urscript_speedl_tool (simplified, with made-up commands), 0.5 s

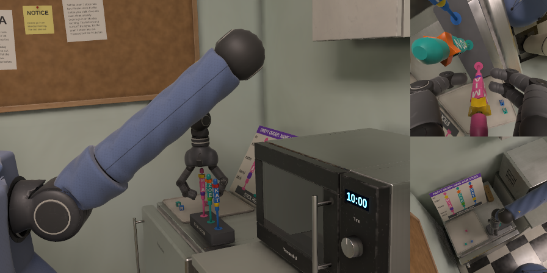R -30 492 1555, 0 100 0, -99 0 13, 43, tips 0 -33 159, 15 32 160, -15 32 160. Base. Camera 597, -1 18 98, 100 5 0

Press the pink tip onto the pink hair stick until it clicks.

speedl(in_tool([-0.001, 0.000, 0.026, 0.00, 0.00, 0.00]), a=5)
rq_move(184)
set_thumb([0.000, 0.000, 0.000])
set_index([0.000, 0.000, 0.000])
set_middle([0.000, 0.000, 0.000])
set_base([0.000, 0.000, 0.000])
